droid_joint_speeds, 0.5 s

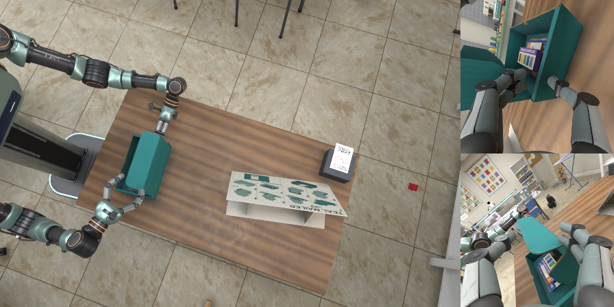R joints 25 14 96 84 -79 66, 591 -94 281, 31 93 -19, 78 -36 -51, 69, tips 0 -44 146, 12 43 147, -12 42 146. L joints 42 10 47 64 -107 -83, 573 141 88, -20 -83 -52, -20 55 -81, 33, tips 0 26 145, 12 -25 147, -12 -24 146. Torso joints 710. Base. Camera 967 -157 1327, -6 24 -97, 97 24 -1

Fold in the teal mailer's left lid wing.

[0.14, -0.10, -0.17, -0.14, -0.19, 0.00, 0.45, 0.000, 0.000, 0.000, 0.000, 0.000, 0.000, 0.000, 0.000, 0.000, -0.03, 0.03, 0.01, 0.02, 0.01, -0.01, 0.73, 0.000, 0.000, 0.000, 0.000, 0.000, 0.000, 0.000, 0.000, 0.000, 0.000, 0.000, 0.000, 0.000]
